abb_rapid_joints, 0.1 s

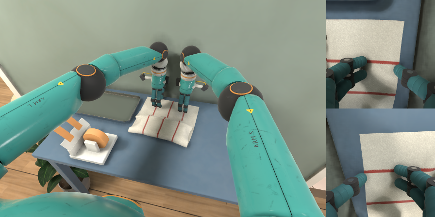R joints 112 24 -87 34 -78 83 36, 659 -65 17, -2 1 -100, -100 6 2, 41, tips 0 -30 145, 12 28 147, -12 29 146. L joints 113 18 -90 23 -75 84 26, 664 52 16, -2 -1 -100, 100 -5 -2, 40, tips 0 28 145, 12 -29 146, -12 -29 147. Torso joints 407. Base. Camera 87 -108 539, 70 17 -69, 24 -97 0
T_ROB_R: MoveAbsJ [112.3,23.5,-87.2,33.5,-78.4,83.3,36.3], vmax, fine, tool0;
T_ROB_R: g_MoveTo 41.2;
T_ROB_R: Set_thumb [0.0,-29.6,145.4];
T_ROB_R: Set_index [11.5,28.3,146.9];
T_ROB_R: Set_middle [-11.5,29.0,146.3];
T_ROB_L: MoveAbsJ [113.3,17.6,-90.0,22.9,-74.9,83.8,25.6], vmax, fine, tool0;
T_ROB_L: g_MoveTo 40.0;
T_ROB_L: Set_thumb [0.0,28.5,144.9];
T_ROB_L: Set_index [11.5,-28.6,146.3];
T_ROB_L: Set_middle [-11.5,-28.7,146.5];
Set_torso [407.2];
Set_base [0.0,0.0,0.0];

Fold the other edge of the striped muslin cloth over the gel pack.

T_ROB_R: MoveAbsJ [112.2,23.4,-87.1,33.3,-78.3,83.5,36.1], vmax, fine, tool0;
T_ROB_R: g_MoveTo 31.3;
T_ROB_R: Set_thumb [0.0,-24.7,145.4];
T_ROB_R: Set_index [11.5,22.3,146.9];
T_ROB_R: Set_middle [-11.5,25.0,146.3];
T_ROB_L: MoveAbsJ [113.3,18.1,-90.0,24.2,-74.7,84.1,26.1], vmax, fine, tool0;
T_ROB_L: g_MoveTo 31.2;
T_ROB_L: Set_thumb [0.0,25.1,145.8];
T_ROB_L: Set_index [11.5,-23.7,146.3];
T_ROB_L: Set_middle [-11.5,-23.8,146.5];
Set_base [-0.2,0.0,0.0];
